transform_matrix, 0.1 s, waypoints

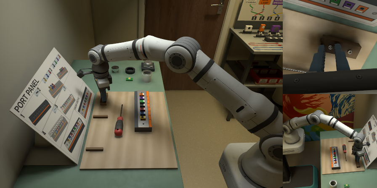R 650 -398 45, -1 0 -100, 32 -95 0, 18. Base. Camera 529 409 674, -6 -80 -60, -100 5 3
matrix: 0.947 0.321 -0.009 0.650 0.321 -0.947 0.001 -0.398 -0.008 -0.004 -1.000 0.045; gripper: 0.018
base: 0.000 0.000 0.000

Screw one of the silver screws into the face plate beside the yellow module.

matrix: 0.952 0.307 -0.004 0.651 0.307 -0.952 0.000 -0.398 -0.004 -0.001 -1.000 0.040
